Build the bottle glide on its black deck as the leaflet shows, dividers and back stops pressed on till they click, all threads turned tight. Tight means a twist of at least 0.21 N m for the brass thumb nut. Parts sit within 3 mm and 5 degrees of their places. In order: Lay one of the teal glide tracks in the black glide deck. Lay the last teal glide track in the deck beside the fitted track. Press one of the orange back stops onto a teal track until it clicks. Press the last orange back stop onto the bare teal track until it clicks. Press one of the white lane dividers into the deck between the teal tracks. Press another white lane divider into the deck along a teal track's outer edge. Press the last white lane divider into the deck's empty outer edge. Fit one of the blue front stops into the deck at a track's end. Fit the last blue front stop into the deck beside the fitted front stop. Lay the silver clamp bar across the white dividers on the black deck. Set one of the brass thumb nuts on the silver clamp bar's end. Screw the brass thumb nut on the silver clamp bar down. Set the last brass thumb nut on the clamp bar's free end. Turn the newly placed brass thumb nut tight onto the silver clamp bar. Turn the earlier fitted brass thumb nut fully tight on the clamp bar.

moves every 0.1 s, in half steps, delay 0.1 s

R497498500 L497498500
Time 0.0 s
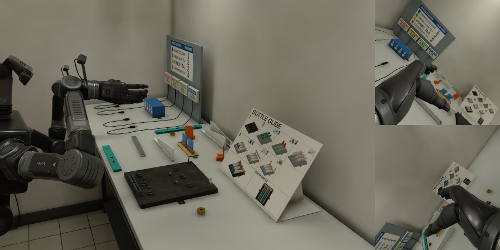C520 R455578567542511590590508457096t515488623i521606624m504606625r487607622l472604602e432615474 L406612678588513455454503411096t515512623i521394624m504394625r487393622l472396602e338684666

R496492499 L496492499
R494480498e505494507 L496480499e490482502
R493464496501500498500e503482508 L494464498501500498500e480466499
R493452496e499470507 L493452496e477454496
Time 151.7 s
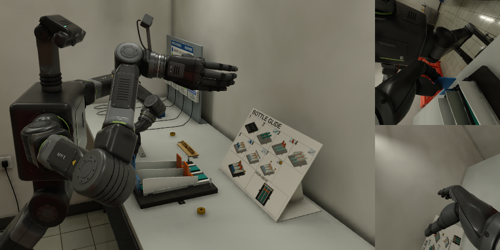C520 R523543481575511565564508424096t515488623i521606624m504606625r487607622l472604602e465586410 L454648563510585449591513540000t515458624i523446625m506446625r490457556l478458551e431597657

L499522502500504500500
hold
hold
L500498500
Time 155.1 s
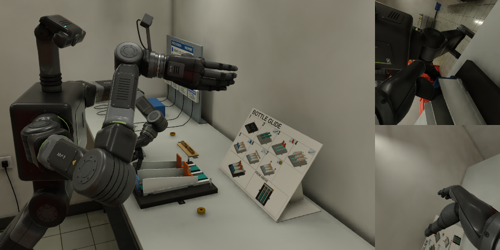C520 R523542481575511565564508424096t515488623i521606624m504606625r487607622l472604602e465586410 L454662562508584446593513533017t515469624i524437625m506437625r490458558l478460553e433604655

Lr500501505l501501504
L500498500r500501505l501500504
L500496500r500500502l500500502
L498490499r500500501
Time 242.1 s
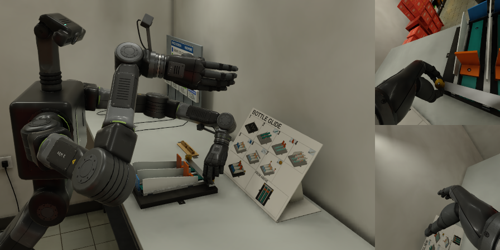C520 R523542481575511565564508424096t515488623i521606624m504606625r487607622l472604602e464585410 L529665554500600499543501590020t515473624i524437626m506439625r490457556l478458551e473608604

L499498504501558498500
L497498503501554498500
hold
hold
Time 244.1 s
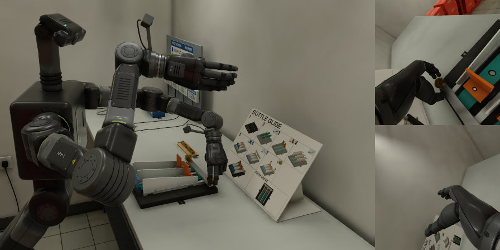C520 R523542481575511565564508424096t515488623i521606624m504606625r487607622l472604602e464585410 L529665555499600501480499598042t515481624i524425625m506423624r490459562l478460556e467607621

L496496499498426499500m500502501r500500502
L496498499497432500500i500501500r500500502
L497498500499434502500r500500502l500500502e496476507
L497498500500432500500r500500502e496508505
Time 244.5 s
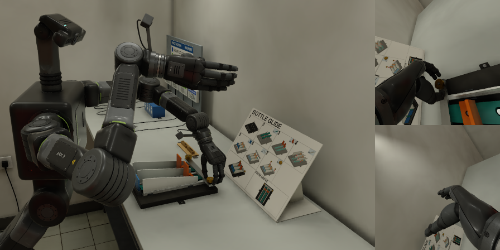C520 R524542481575511565564508424096t515488623i521606624m504606625r487607622l472604602e464585410 L529665554500600500430500571040t515481624i524425625m506426625r490459564l478460558e463597629

L497498500500432500500e496542499
L499498502500420500500r500501501l501500501e499562489
L500496503500406500500
L500498500500422497500l501501501
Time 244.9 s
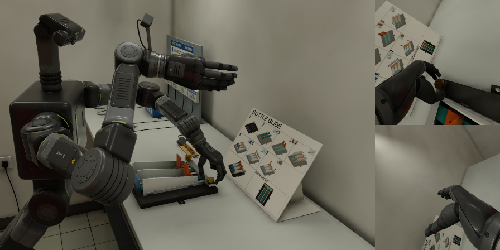C520 R523542481575511565564508424096t515488623i521606624m504606625r487607622l472604602e464585410 L529665554499600500405499531040t515481624i524426625m506426625r490460566l479460559e462604629

L500496500500460497500
hold
hold
hold
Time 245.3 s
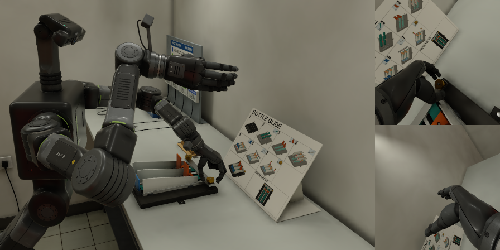C520 R524543481575511565564508424096t515488623i521606624m504606625r487607622l472604602e464585410 L529665554500600499400500505040t515481624i524426625m506426625r490460566l479461560e464608625

hold
L499500502502500501500
Lt501495500i499502500m500503499l500500499
L499500504t500499500i500502500m500503500
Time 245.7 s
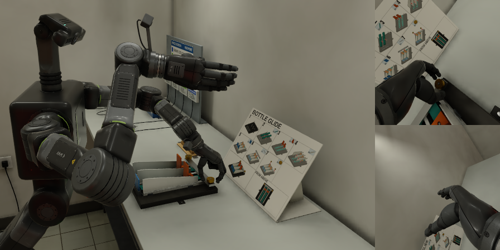C520 R523542481575511565564508424096t515488623i521606624m504606625r487607622l472604602e464585410 L529665554500600500400500505040t515481624i524426625m506426625r490460566l479461560e464607624

Lt500496500i500504500m500505500
L497498503t500497500i500504500m500504500
Li500504500m500505500
Lt500497500i500504500m500505500
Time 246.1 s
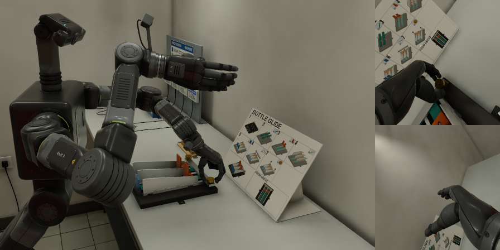C520 R523543481575511565564508424096t515488623i521606624m504606625r487607622l472604602e464585410 L529665555500600500400500505030t515476624i524431625m506432625r490460566l479461559e464607624

Lt500497500i500504500m500505500
Lt500497500i500504500m500505500
Lt500496500i500504500m500505500
Lt500498500i500501500m500502499
Lt501489498i499504499m500505498r500499498l500499499
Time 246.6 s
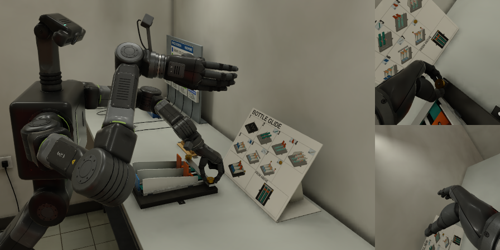C520 R524543481575511565564508424096t515488623i521606624m504606625r487607622l472604602e464585410 L529665555500600500400500505024t515474624i524434625m506436626r490460566l479461559e464607624

Lt502481494i499508497m499508495r500500497l501500497
L497498500500506500500t502478492i498510496m499510495r500500497l501500497
L499498502500534500500t502477492i498512496m499512495r500500497l501500497
L499498502500566500500t502478493r500500497
L499498502498584499500t502477493i499513497m500512496r500500497l500500498
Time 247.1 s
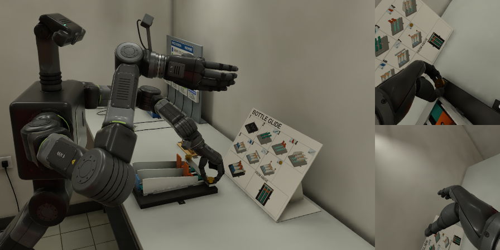C520 R524543481575511565564508424096t515488623i521606624m504606625r487607622l472604602e464585410 L529665555499600501402499521020t516472624i523435625m506438624r490460562l479461556e464607626

L497498500497582500500t500477492m500511496r500500497l500500498e493474518
L497498500498554499500t500476492i499514496l500500498
Lr500499497l500499498
L497498500500504500500
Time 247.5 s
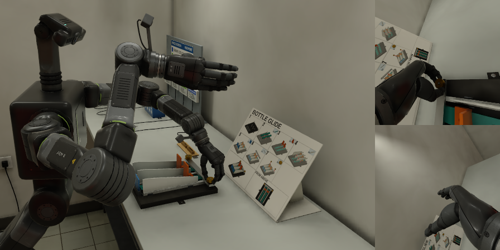C520 R524543481575511565564508424096t515488623i521606624m504606625r487607622l472604602e464585410 L529665555500600500422500562020t517471624i524435625m506438625r491460559l479461553e462603630

Lt499476491l500499499
Lr499499499l500499499
L497498500500516500500e504486498
L497498500500542500500
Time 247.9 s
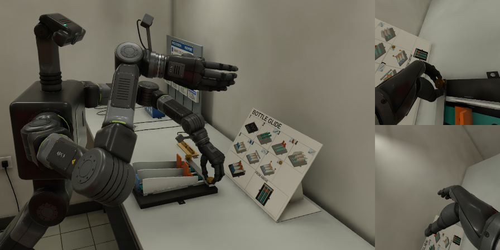C520 R523543481575511565564508424096t515488623i521606624m504606625r487607622l472604602e464585410 L529665555500600500423500563020t516471624i524435625m506438625r490459557l479459552e462603630

L497498500500562500500t500476492r500498499l500499499
L498498499500572500500
L498498499500580500500e513554464
L497498500498576499500
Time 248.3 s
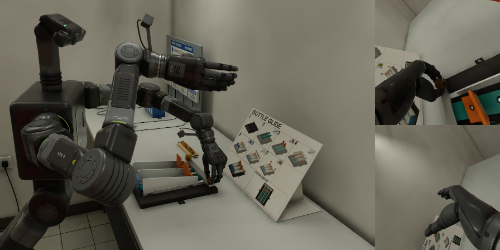C520 R523542481575511565564508424096t515488623i521606624m504606625r487607622l472604602e464585410 L529665554499600501457499590020t516472624i524435625m506438625r490457556l478458551e463604628

L497498500498548499500t499479493i498511496m500509496
L497498500500518500500t499477492i498513496m500510495
Lt499476491m500511495
hold
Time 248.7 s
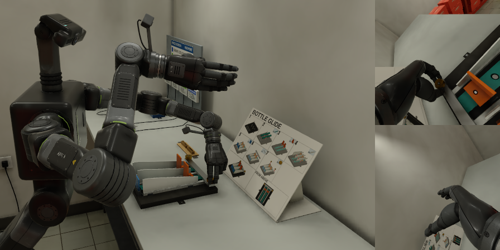C520 R524543481575511565564508424096t515488623i521606624m504606625r487607622l472604602e464585410 L529665554499600500484500599020t516472624i523435625m506438625r490457556l478458551e465611622

hold
L496498502500524500500
L496498502501560498500
L497498500500586500500
L497498500500594500500
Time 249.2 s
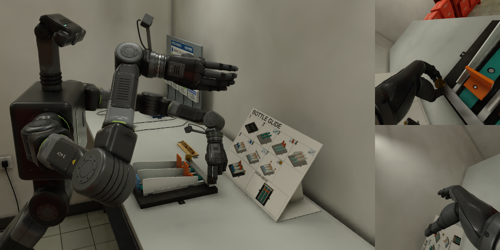C520 R523542481575511565564508424096t515488623i521606624m504606625r487607622l472604602e464585410 L529665554500600500510500600020t516472624i523435625m506438625r490457556l478458551e470611612

L497498500500574500500
L496498502500536500500
Lt497476492m500510496
hold
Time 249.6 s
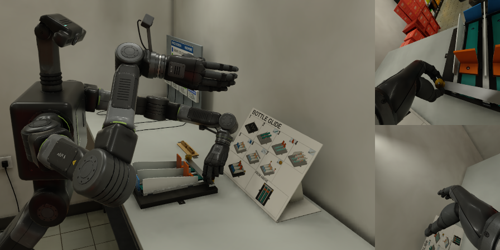C520 R524543481575511565564508424096t515488623i521606624m504606625r487607622l472604602e464585410 L529665554499600500549501587020t516472624i523435625m506439625r490457556l478458551e474610600

hold
L497498503501526498500
L499498502501550498500
L497498500500540500500
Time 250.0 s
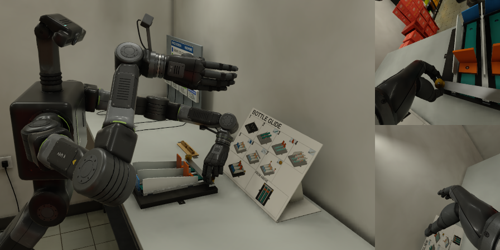C520 R523542481575511565564508424096t515488623i521606624m504606625r487607622l472604602e464585410 L529665554500600500554500584020t515472624i523435625m506438625r490457556l478458551e475609598

L496498502500516500500
hold
hold
L497498503
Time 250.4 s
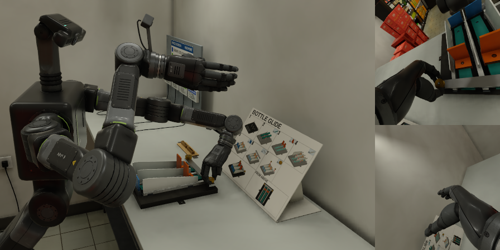C520 R524543481575511565564508424096t515488623i521606624m504606625r487607622l472604602e464585410 L529665554499600500568500573020t515472624i523435625m506438625r490457556l478458551e476607588

hold
hold
L497496503t499488497i499507498m500506498
L496496505t500499500i499500500m500501500
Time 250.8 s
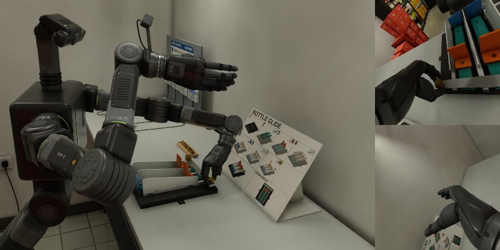C520 R523542481575511565564508424096t515488623i521606624m504606625r487607622l472604602e464585410 L529665554499600500568500574020t515472624i524435625m506438625r490457556l478458551e476607588

Lt500501500i500499500m500499500
L496496505500496500500t500501500i500498500m500499500
L497498503500472500500t500502500i500498500m500498500
L497498503500446500500t500502500i500498500m500498500e480512594
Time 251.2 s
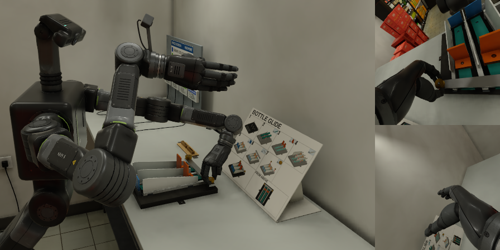C520 R524543481575511565564508424096t515488623i521606624m504606625r487607622l472604602e464585410 L529665554500600500567500574024t515474624i523433626m506436626r490457556l478458551e476607589

L496496505500428500500t500508500i500492500m500489499r500501504l500501503
L495496503500414500500t500507500i500494500m500488499
L496498499498404499500t500505500r500502507l501502506
L496498499498402499500m500498500l500501503e454502597
